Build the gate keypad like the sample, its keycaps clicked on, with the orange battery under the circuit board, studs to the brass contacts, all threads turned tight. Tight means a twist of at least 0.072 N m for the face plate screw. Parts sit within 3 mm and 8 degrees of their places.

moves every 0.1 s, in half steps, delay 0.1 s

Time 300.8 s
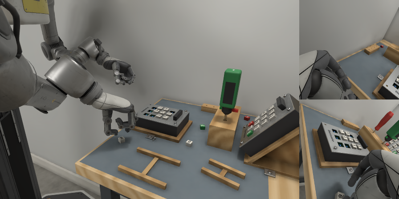C521 R478578383508600503594492533010t517532622i518570624m507547580r489544571e455498291 L475560455532569435415491448003t517464622i518435624m507453581r489456571e368534528

R496526501
R496516501502500498500
hold
hold
hold
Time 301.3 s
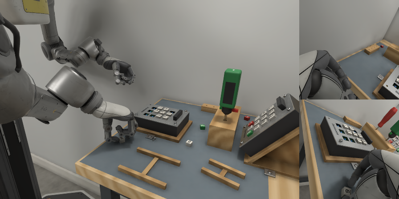C521 R478583383509600503594491533010t517532622i518570624m507547580r489544571e453501292 L475560455532569435415491448003t517464622i518435624m507453581r489456571e368534528

Rt500501500i500498500
Rt501504500i501495500
hold
Rt501504500i501495500
Rt500504500i500495500
Rt500502500i500497499
Rt500504498i500496497m500500497r500500497
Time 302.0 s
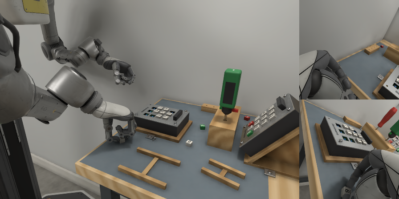C521 R478583383509600503594491533004t517536622i519565624m507547580r489544571e453501292 L475560455532569435415491448003t517464622i518435624m507453581r489456571e368534528

Rt500504498i501496497
Rt500506498i501494498m500500496r500500497
R497492497t500506499m500500497r500500497
R493488489t500505499m500500497r500500497
R486490474t500505499m500500497r500500497e494478483
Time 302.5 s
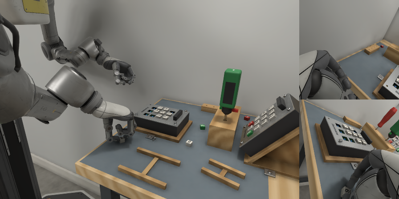C521 R478583383509600503594491533002t517537622i519564624m507547576r489544567e453500292 L475560455532569435415491448003t517464622i518435624m507453581r489456571e368535528

R482496467t500505499m500500497r500501497
R486504472t500505499m500500497
R491510486m500501497r500501498
R497506495t500505498r500501498
hold
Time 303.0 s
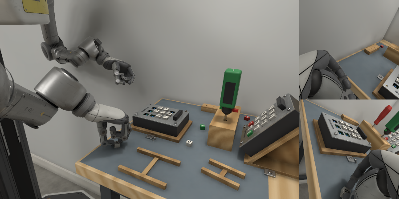C521 R475582376509600504594490533002t517537623i519563623m507547571r489545563e450496288 L475560455533569435415491448003t517464622i518435624m507453581r489456571e368535528

hold
hold
Rt500504498i500497499
Rt500501500i500499500
Rt500499500i500501500
